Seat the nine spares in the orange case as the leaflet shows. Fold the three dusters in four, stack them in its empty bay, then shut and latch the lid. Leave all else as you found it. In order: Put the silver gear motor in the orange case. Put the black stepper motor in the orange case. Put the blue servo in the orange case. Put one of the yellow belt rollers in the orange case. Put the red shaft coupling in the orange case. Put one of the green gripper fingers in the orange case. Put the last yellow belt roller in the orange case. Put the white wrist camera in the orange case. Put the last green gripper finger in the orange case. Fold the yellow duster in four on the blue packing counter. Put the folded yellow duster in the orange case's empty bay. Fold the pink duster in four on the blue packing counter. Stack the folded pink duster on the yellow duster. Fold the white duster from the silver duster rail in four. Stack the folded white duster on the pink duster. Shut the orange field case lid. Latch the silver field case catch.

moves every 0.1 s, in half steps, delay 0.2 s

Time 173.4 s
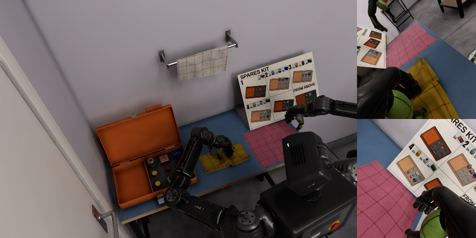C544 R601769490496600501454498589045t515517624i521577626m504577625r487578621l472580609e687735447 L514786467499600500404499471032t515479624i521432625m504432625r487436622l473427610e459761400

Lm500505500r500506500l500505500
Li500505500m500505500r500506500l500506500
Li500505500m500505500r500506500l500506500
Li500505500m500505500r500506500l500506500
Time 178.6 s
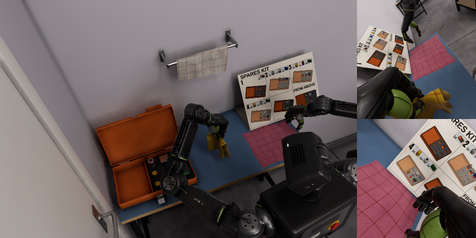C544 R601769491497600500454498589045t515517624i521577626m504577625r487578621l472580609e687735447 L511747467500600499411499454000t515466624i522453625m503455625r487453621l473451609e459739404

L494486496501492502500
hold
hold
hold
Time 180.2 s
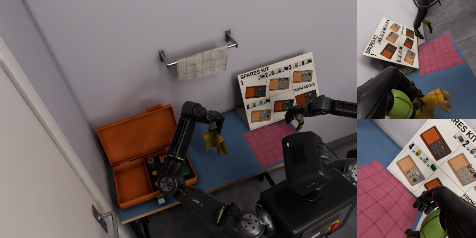C544 R601769491496600500454498589045t515517624i521577626m504577625r487578621l472580609e687734447 L506740465499600499420499440000t515466624i522453625m503455625r487453621l473451609e457735401

L419486469501468502500
L419486469501468502500
L420488471501468502500
L418488472501468502500
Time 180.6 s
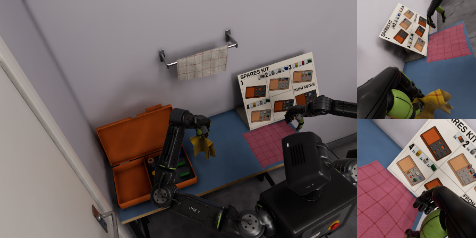C544 R601769490496600500454498589045t515517624i521577626m504577625r487578621l472580609e687734447 L491738459499600500434499425000t515466624i522453625m503455625r487453621l473451609e451735390

L418492470501470502500e482496447
L415496469501470502500e484496446
L415500469501472502500e486498447
L415500469499472503500
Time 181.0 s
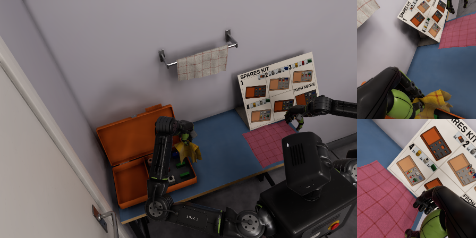C544 R601769490496600500454498589045t515517624i521577626m504577625r487578621l472580609e687734447 L473736453498600501453499412000t515466624i522453625m503455625r487453621l473451609e447735379

L415500469500472504500
L415500469502472504500
L415500469501472502500
L416500471501472502500
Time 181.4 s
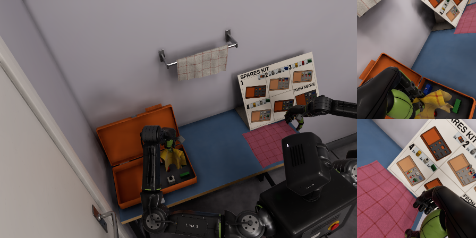C544 R601769490496600500454498589045t515517624i521577626m504577625r487578621l472580609e687734447 L455737446496600500473499404000t515466624i522453625m503455625r487453621l473451609e444735368

L416500471499472503500
L416500471499472503500
L420504471502476504500
L426510473502478504500
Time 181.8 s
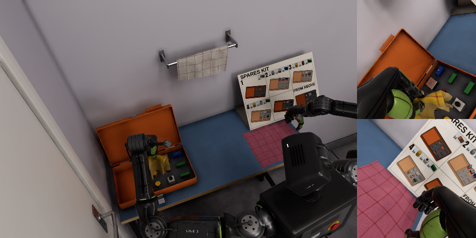C544 R601768490496600500454498589045t515517624i521577626m504577625r487578621l472580609e687734447 L436737440495600499494499400000t515466624i522453625m503455625r487453621l473451609e443736361

L432516477499482503500
L441520481499486503500
L441524483499488503500
L443524482499488503500e500500482
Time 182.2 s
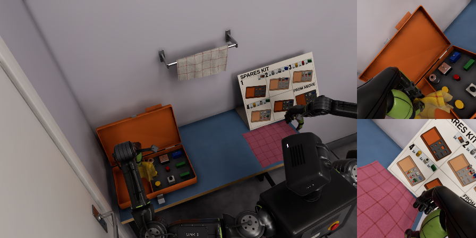C544 R601768490496600500454498589045t515517624i521577626m504577625r487578621l472580609e687734447 L421740434494600499509499400000t515466624i522453625m503455625r487453621l473451609e443737356

L454520486501490502500e500502487
L468512488501492502500e500504491
L484506494e500500496
Le501500497
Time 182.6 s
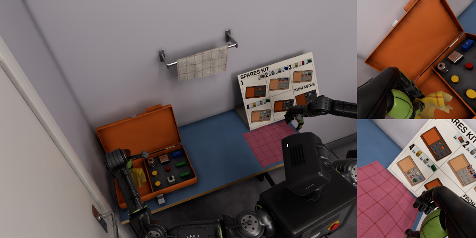C544 R601769490497600500454498589045t515517624i521577626m504577625r487578621l472580609e687734447 L409745431493600498517500401000t515466624i522453625m503455625r487453621l473451609e443738354

hold
hold
hold
hold
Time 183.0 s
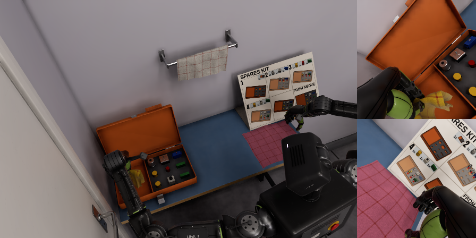C544 R601769490497600500454498589045t515517624i521577626m504577625r487578621l472580609e687735447 L408746430493600498518499402000t515466624i522453625m503455625r487453621l473451609e443738353

L503498501
hold
L503498501
hold
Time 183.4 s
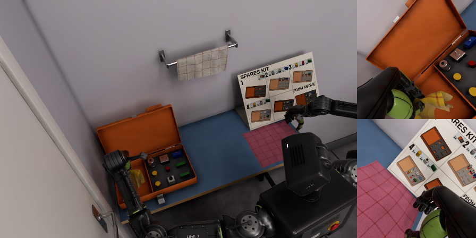C544 R601768490497600500454498589045t515517624i521577626m504577625r487578621l472580609e687734447 L408745430493600498518500402000t515466624i522453625m503455625r487453621l473451609e443738353

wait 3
L502506499
L501518497501500497500
L498530496
L496538495500498496500
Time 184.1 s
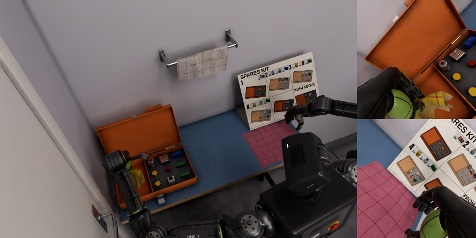C544 R601769490497600500454498589045t515517624i521577626m504577625r487578621l472580609e687734447 L408747431493600498518499402000t515466624i522453625m503455625r487453621l473451609e443739353

L496542497500498496500
L496540502500500496500
L495534513496498497500
L492528526494498496500
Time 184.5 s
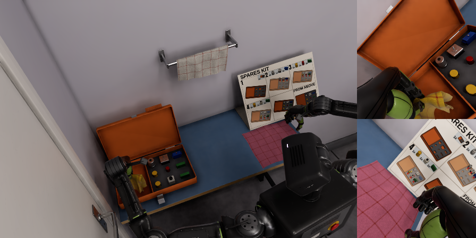C544 R601768490497600500454498589045t515517624i521577626m504577625r487578621l472580609e687734447 L408755430496600498519499402000t515466624i522453625m503455625r487453621l473451609e443741350

L493526532492498497500
L492526530492498497500
L494526529493496499500
L492526530493496499500
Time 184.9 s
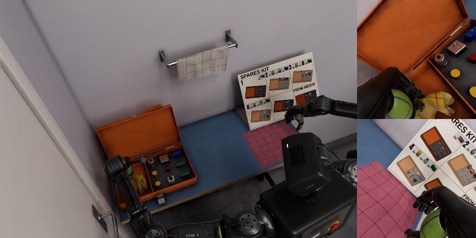C544 R601769490497600500454498589045t515517624i521577626m504577625r487578621l472580609e687734447 L406762435499600494520494402000t515466624i522453625m503455625r487453621l473451609e443743355

L492526530493498499500
L494526529495498498500
L495524527
L493524523
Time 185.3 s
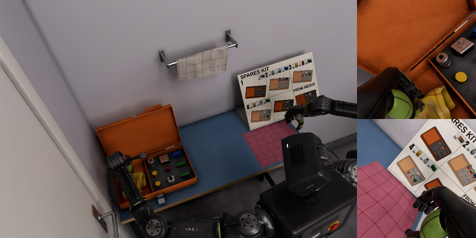C544 R601769490497600500454498589045t515517624i521577626m504577625r487578621l472580609e687734447 L404767441501599489521489403000t515466624i522453625m503455625r487453621l473451609e443743363

L494524520
L495524522503498501500
L495524522504498500500
L493524523
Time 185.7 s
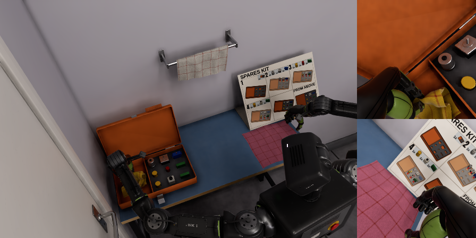C544 R601769490497600500454498589045t515517624i521577626m504577625r487578621l472580609e687734447 L402774447502599488522488403000t515466624i522453625m503455625r487453621l473451609e444745369

L495526522502500499500
L495524522502498499500
L495518518
L496512511503500501500
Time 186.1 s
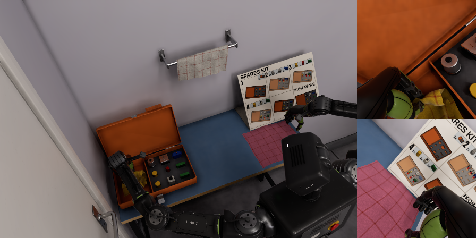C544 R601769490497600500454498589045t515517624i521577626m504577625r487578621l472580609e687734447 L401780452503599490523490403000t515466624i522453625m503455625r487453621l473451609e445747374

L500506504
hold
hold
L501498497i497511495m501504498
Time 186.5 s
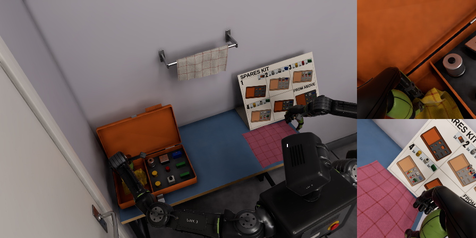C544 R601769490497600500454498589045t515517624i521577626m504577625r487578621l472580609e687734447 L400782455502600491523491403000t515466624i522453625m503455625r487453621l473451609e446748376

L502498495t502487495i498504498m501498499r500495501l499495501
Lt501499499i500490502m500489501r500490500l498487501
Lt501508501i502482501m500480501r499481500l500481500
Lt501512501i501483500m500483500r500485500l501487500
Li500486500m500488500l501494499
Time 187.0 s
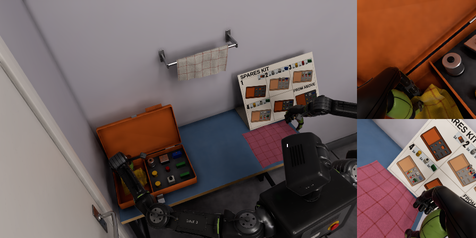C544 R601769490497600500454498589045t515517624i521577626m504577625r487578621l472580609e687734447 L400782454502600491523491403002t515464623i521447626m504447625r487446622l471442610e446748376

L501498502t500504500i500495499m500491500r501495500l500496499
Lm500492501
Lm500492501l500497500
Lm500491501
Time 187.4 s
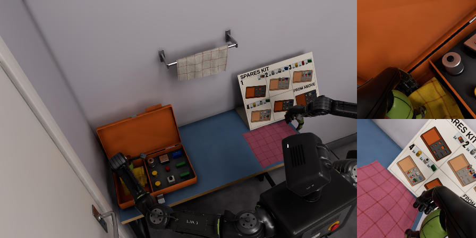C544 R601768490496600500454498589045t515517624i521577626m504577625r487578621l472580609e687734447 L400782453502600492523491403026t515475624i521431626m504436624r487433622l472432609e445748375

hold
L503494505i500500501m500491502
L503486505500500500500m500491502
L503478505m500491501e501482502
L502472504503500501500m500493501e499484498
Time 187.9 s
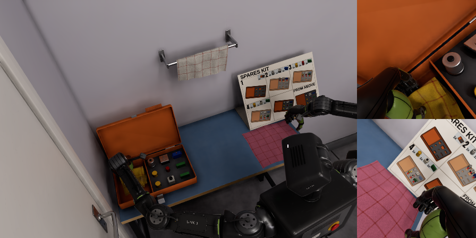C544 R601768490496600500454498589045t515517624i521577626m504577625r487578621l472580609e687734447 L400782453502600492524492403028t515475624i521432625m504433624r488431622l472429609e445748375

L501468502m500496501
L503468496503502501500
L507462490503502501500m500504500
L510460484504502503500m500506499
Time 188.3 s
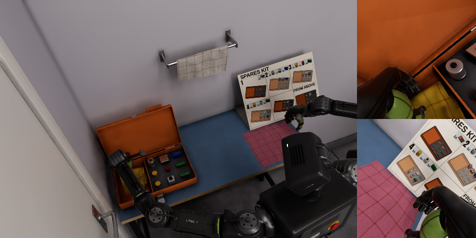C544 R601769490497600500454498589045t515517624i521577626m504577625r487578621l472580609e687734447 L400776454502600494524493403032t515475624i521432626m504425626r488431622l472429609e445745375

L515456480504502503500
L518454476504502503500
L517452475504504503500m500501500
L516454477504504503500
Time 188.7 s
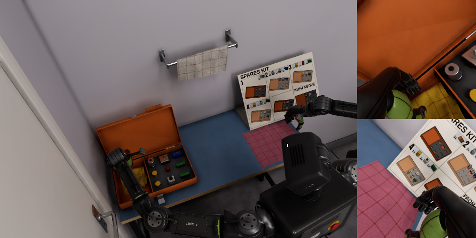C544 R601769490497600500454498589045t515517624i521577626m504577625r487578621l472580609e687734447 L402768451500600496522496403029t515475624i521432626m504431625r488431622l472429609e444743371

L514462482504502503500
L511472486
hold
L503494496
